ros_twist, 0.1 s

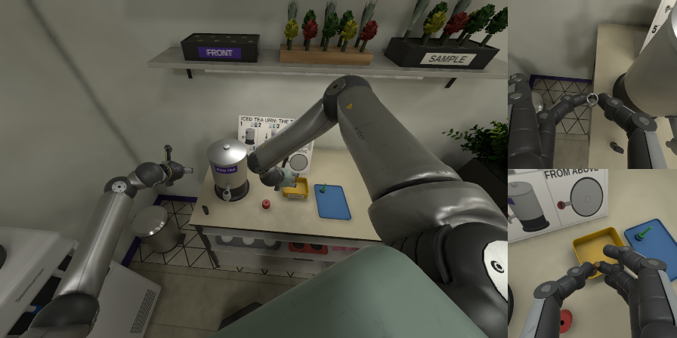R 549 -394 152, 34 -60 -72, -77 -62 16, 3, tips 0 -8 144, 23 23 147, 0 13 146, -23 23 147. L 730 22 219, 64 -35 -68, -48 -88 0, 10, tips 0 15 145, 23 -87 141, 0 -13 146, -23 -87 141. Base. Head -25 47. Camera 129 -34 783, 62 -28 -73, -42 -91 0

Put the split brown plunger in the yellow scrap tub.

right_twist: {linear: {x: -0.002, y: -0.125, z: -0.062}, angular: {x: 0.00, y: -0.08, z: -0.21}}
right_gripper: {position: 0.000}
right_thumb: {thumb_x: 0.000, thumb_y: 0.000, thumb_z: 0.000}
right_index: {index_x: 0.000, index_y: 0.000, index_z: 0.000}
right_middle: {middle_x: 0.000, middle_y: 0.000, middle_z: 0.000}
right_ring: {ring_x: 0.000, ring_y: 0.000, ring_z: 0.000}
left_twist: {linear: {x: -0.001, y: -0.006, z: 0.001}, angular: {x: 0.00, y: 0.00, z: 0.00}}
left_gripper: {position: 0.000}
left_thumb: {thumb_x: 0.000, thumb_y: 0.000, thumb_z: 0.000}
left_index: {index_x: 0.000, index_y: 0.000, index_z: 0.000}
left_middle: {middle_x: 0.000, middle_y: 0.000, middle_z: 0.000}
left_ring: {ring_x: 0.000, ring_y: 0.000, ring_z: 0.000}
cmd_vel: {linear: {x: 0.000, y: 0.000}, angular: {z: 0.00}}
head: {pan: 0.00, tilt: 0.00}
